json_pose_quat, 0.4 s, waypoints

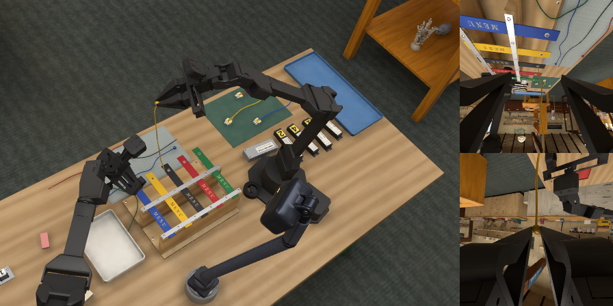R 322 -123 1289, 55 71 -43, -82 56 -13, 11. L 319 -38 1035, -6 -62 -78, 99 -11 1, 66. Camera -257 546 2343, 27 -52 -81, -76 -63 15
{"right": {"position": [0.322, -0.123, 1.289], "rotation": [0.495, -0.426, 0.731, 0.200], "gripper": 0.011}, "left": {"position": [0.319, -0.038, 1.035], "rotation": [0.222, 0.705, 0.628, -0.242], "gripper": 0.066}}

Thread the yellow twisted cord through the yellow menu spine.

{"right": {"rotation": [0.495, -0.421, 0.734, 0.196], "gripper": 0.009}, "left": {"position": [0.319, -0.037, 1.034], "rotation": [0.222, 0.702, 0.633, -0.241]}}
